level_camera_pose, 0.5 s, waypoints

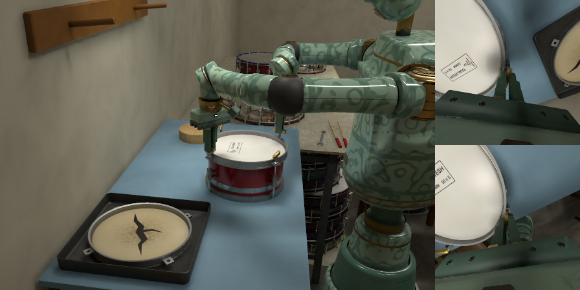R 214 489 1306, 0 100 -1, 42 1 91, 7. L -12 491 1147, 0 100 2, -80 1 -60, 7. Base. Camera 649, 1 39 92, 100 -2 0
R554622577500600499542501591007 L497623537500600502420501440007 B500500500

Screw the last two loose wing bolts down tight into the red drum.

R554623577501600499600499495000 L497623537500600503414498551000 B500501500
